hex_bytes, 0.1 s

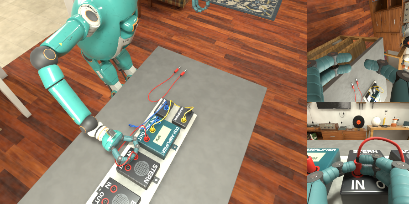R -59 772 304, 85 14 -52, -51 -6 -86, 5, tips 0 -12 129, 12 9 131, -12 11 131. L 303 650 1133, 49 72 -49, 40 -68 -61, 21, tips 0 20 130, 12 -19 131, -12 -19 131. Base. Camera 849, 1 81 59, 100 -1 0

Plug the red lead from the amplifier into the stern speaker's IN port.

7E57FE806800800800FFF800800800800800800800800800800800800800800800D4D800800800800800800800800800800800800
